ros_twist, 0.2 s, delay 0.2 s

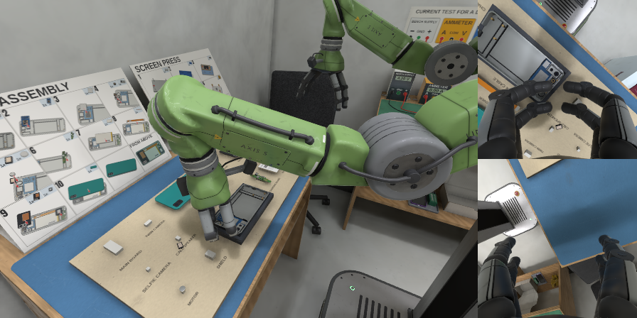R 418 -199 982, 0 2 -100, 93 -37 0, 126, tips 18 -74 147, 18 74 147, -18 74 147, -18 -74 147. L 463 325 866, -16 -14 -98, -63 77 0, 14, tips 18 15 130, 18 -15 130, -18 -15 130, -18 14 130. Base. Camera 265 616 1239, 42 -74 -53, -87 -49 0

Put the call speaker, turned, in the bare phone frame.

right_twist: {linear: {x: 0.000, y: 0.000, z: 0.000}, angular: {x: 0.00, y: 0.00, z: 0.00}}
right_gripper: {position: 0.126}
right_thumb: {thumb_x: 0.000, thumb_y: 0.000, thumb_z: 0.000}
right_index: {index_x: 0.000, index_y: 0.000, index_z: 0.000}
right_middle: {middle_x: 0.000, middle_y: 0.000, middle_z: 0.000}
right_ring: {ring_x: 0.000, ring_y: 0.000, ring_z: 0.000}
left_twist: {linear: {x: 0.053, y: 0.084, z: 0.003}, angular: {x: 0.01, y: -0.01, z: -1.50}}
left_gripper: {position: 0.014}
left_thumb: {thumb_x: 0.000, thumb_y: 0.000, thumb_z: 0.000}
left_index: {index_x: 0.000, index_y: 0.000, index_z: 0.000}
left_middle: {middle_x: 0.000, middle_y: 0.000, middle_z: 0.000}
left_ring: {ring_x: 0.000, ring_y: 0.000, ring_z: 0.000}
cmd_vel: {linear: {x: 0.000, y: 0.000}, angular: {z: 0.00}}
